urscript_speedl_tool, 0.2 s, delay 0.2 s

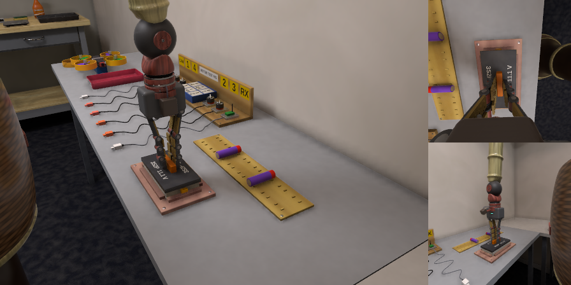R -118 401 681, 0 100 0, -87 0 -49, 13. Camera 463, -1 47 88, 100 3 0

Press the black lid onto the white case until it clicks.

speedl(in_tool([0.000, -0.001, 0.006, 0.00, 0.00, 0.00]), a=5)
rq_move(242)
